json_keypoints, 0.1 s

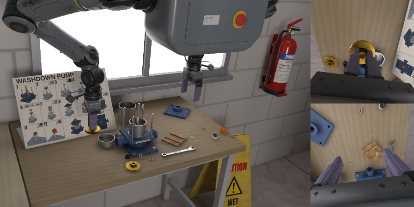R 362 -273 986, 0 -1 -100, -100 0 0, 94. L 342 208 922, 0 0 -100, 99 -14 0, 17. Base. Camera -747 577 1570, 78 -47 -42, -48 -87 9
{"right": {"points": [362.1, -271.7, 1105.8, 418.9, -272.4, 985.7, 304.9, -272.7, 985.9]}, "left": {"points": [341.6, 207.8, 1042.3, 360.5, 205.0, 922.4, 323.4, 210.4, 922.3]}, "base": [0.0, 0.0, 0.000]}

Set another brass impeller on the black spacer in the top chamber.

{"right": {"points": [362.2, -271.7, 1106.0, 419.0, -272.3, 985.9, 305.0, -272.6, 986.1]}, "left": {"points": [344.2, 167.3, 1068.7, 359.0, 163.8, 948.7, 329.1, 170.4, 948.7]}}
